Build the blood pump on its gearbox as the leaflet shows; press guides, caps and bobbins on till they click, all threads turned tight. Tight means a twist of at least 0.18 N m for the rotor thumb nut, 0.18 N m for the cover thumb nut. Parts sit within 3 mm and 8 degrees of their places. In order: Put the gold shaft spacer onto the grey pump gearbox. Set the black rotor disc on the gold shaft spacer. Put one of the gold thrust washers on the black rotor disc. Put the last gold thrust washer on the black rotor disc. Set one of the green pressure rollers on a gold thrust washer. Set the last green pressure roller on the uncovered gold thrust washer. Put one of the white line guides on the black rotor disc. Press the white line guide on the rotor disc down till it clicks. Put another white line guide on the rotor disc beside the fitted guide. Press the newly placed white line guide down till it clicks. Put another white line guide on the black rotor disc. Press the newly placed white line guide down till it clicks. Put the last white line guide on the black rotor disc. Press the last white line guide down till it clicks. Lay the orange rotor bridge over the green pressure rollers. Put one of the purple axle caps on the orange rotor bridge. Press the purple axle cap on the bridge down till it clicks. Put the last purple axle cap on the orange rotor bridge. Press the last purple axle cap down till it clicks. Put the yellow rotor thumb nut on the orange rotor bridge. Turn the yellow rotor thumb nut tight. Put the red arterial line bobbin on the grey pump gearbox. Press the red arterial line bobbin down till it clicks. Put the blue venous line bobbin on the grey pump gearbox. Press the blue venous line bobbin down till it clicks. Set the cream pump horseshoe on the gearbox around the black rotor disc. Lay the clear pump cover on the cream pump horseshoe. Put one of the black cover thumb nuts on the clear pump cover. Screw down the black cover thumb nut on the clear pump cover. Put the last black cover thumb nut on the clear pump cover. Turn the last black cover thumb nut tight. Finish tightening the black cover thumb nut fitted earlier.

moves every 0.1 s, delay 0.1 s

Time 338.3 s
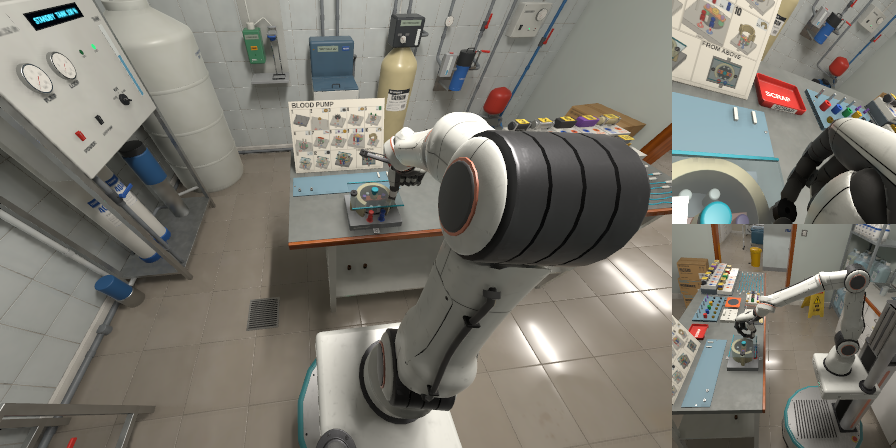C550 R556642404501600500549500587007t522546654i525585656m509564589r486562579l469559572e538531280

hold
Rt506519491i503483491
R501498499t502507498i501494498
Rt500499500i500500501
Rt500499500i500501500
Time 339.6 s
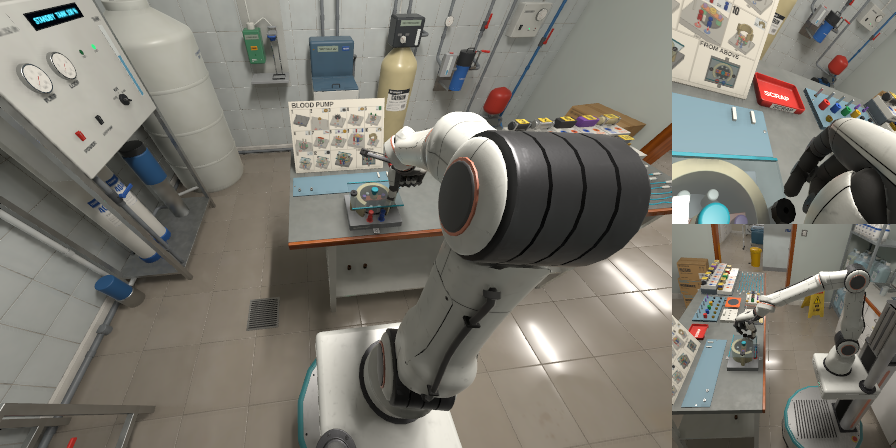C550 R557641404501600499550500587019t524538655i524595656m509561601r486558586l469557578e538531280

R496476499500499500500r500499507
R494480499500493500500r500500503
R493491498499486500500l501500501
R491498498499483500500
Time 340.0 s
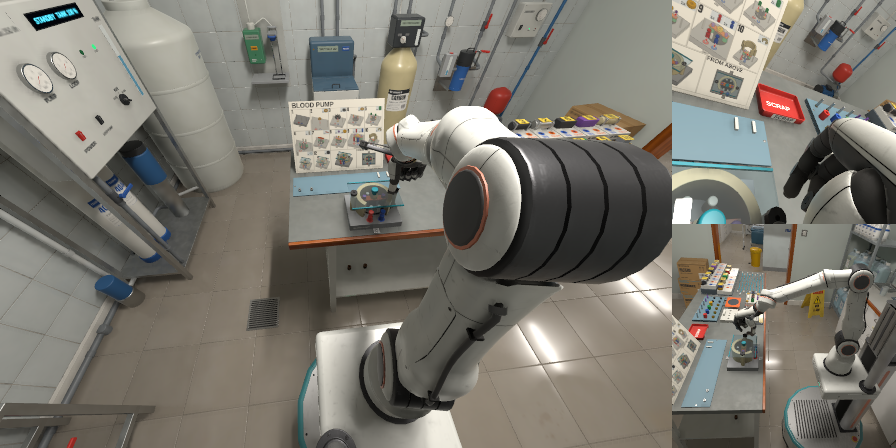C550 R554634404501600499540500591015t524541655i524593656m509562605r486557593l470556584e538530276

R489499499500483501500
R488499499500483501500
R488499499500482501500
R488500499501482501500
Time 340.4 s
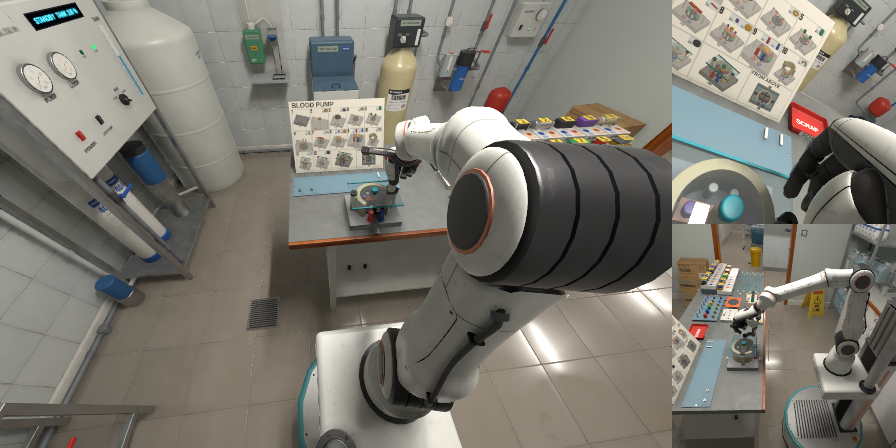C550 R549634403502600499515501599015t524541655i524593656m509562605r486558593l470556584e538530275

R488500499501482501500
R487499498500482501500
R487499499500482501500
R488499499500483501500
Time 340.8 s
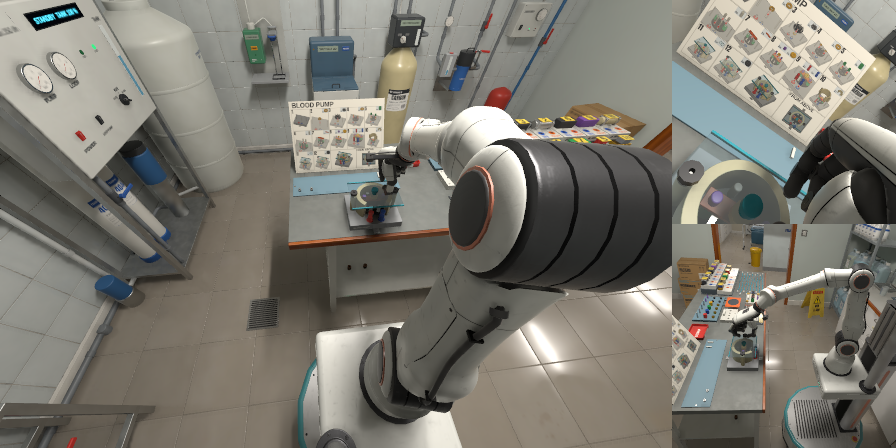C550 R544634403502600499491501600015t524541655i524593656m509562605r486558593l470556584e538530275

R488499499500483502500
R487499499500482502500
R487500498500482501500
R488500498500482501500
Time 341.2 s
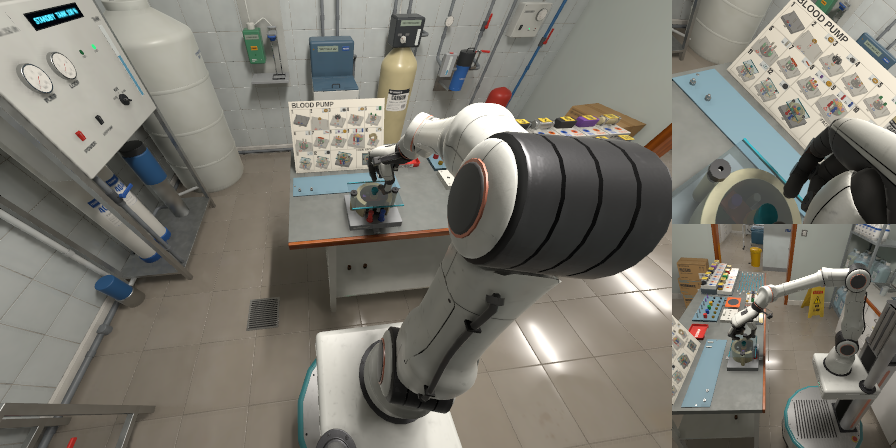C550 R538633403502600500464501593015t524541655i524593656m509562605r486558593l470556584e539530278

R488499499500482501500
R488500499499482501500
R487499499499482501500
R487500498499482501500
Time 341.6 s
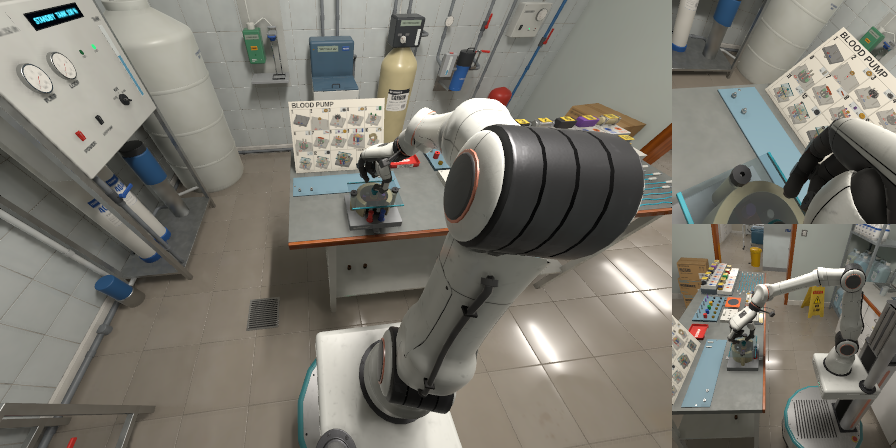C550 R532633403502600500437501578015t524541655i524593656m509562605r486558593l470556584e540532284

R488500498500483501500
R488500499500483501500
R488499499499483501500
R488499498499483501500
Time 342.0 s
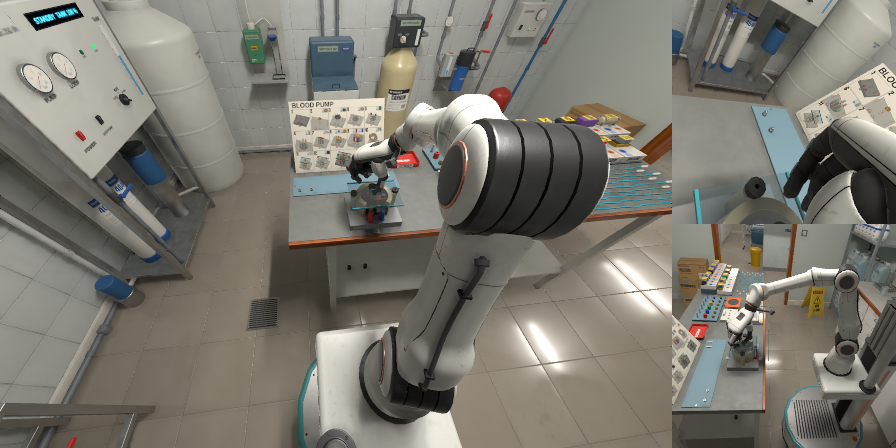C550 R527633402501600500419501558015t524541655i524593656m509562605r486558593l470556584e541534290

R488500498499482501500
R488500499499482501500
R489500499499483500500
R491499499500483500500
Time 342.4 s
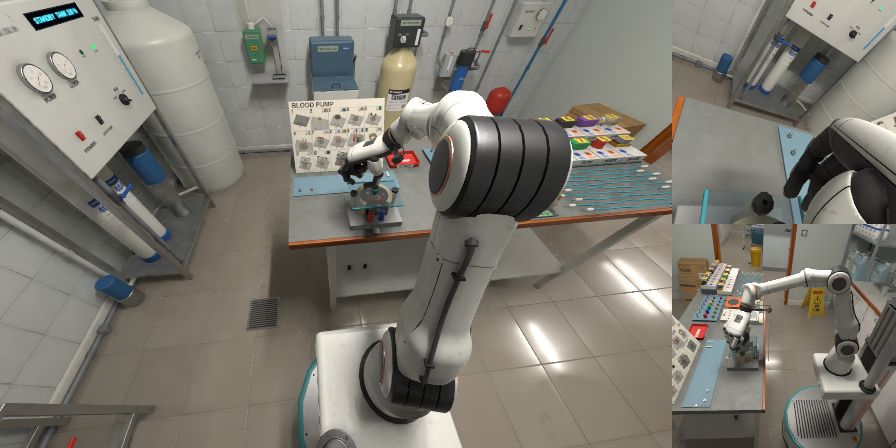C550 R521633402501600500406501534015t524541655i524593656m509562605r486558593l470556584e541536298

R494500499500485501500
R495505498499491501500
R494510498499497500500
hold
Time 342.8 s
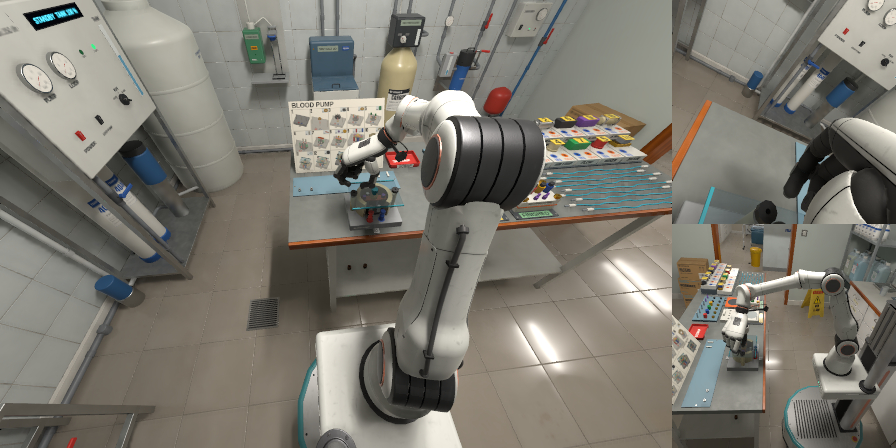C550 R519635402501600500402501520015t524541655i524593656m509562605r486558593l470556584e541538302

R499501499
R500499499
hold
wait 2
R501505496500499500500
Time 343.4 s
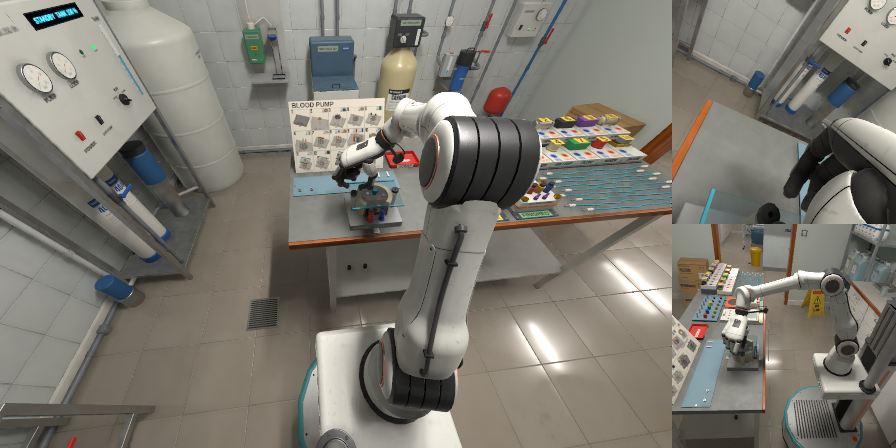C550 R518636402501600500402501520015t524541655i524593656m509562605r486558593l470556584e541539303

R501511494
R500511495
R500508497
R500504499
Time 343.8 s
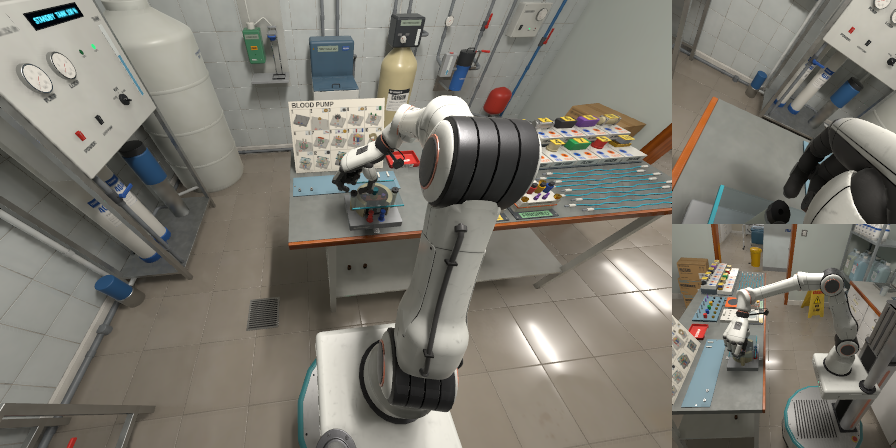C550 R518640400501600499402501519015t524541655i524593656m509562605r486558593l470556584e541539303

hold
hold
hold
R501500499500500501500t500504500i500495500
R501501499
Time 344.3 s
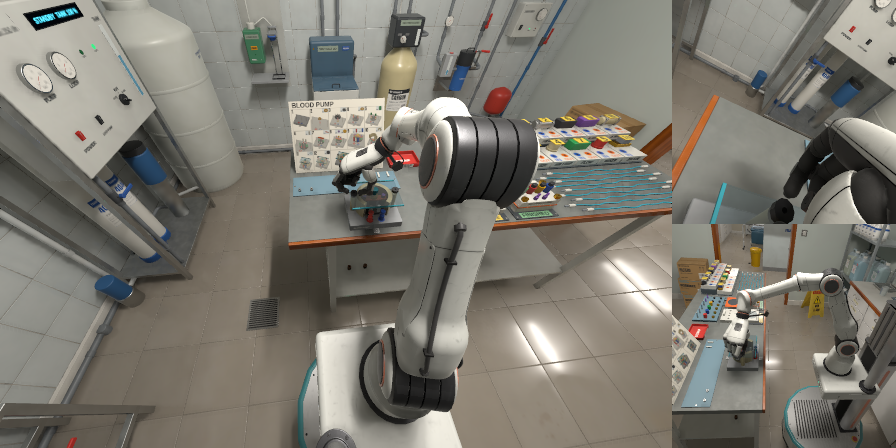C550 R518641400501600499402501519015t524541655i524593656m509562605r486558593l470556584e541539303

Rt500504500
Rt500498500i500495500
hold
Rt500499500i500499500
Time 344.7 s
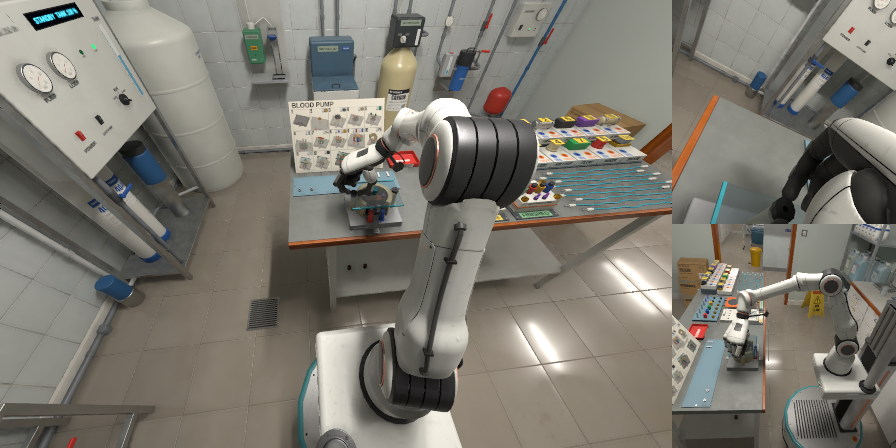C550 R518642400500600499402500519010t524543655i525588657m509562605r486558593l470556584e541539304

Rt501509497i501492496m500500498r500500498l500500499
Rt502516494i503487493m500500495r500500496l501500496
R500499498t501511495i502490494r500500496
Rt501513495i502487494m500500495r500500496l501501496
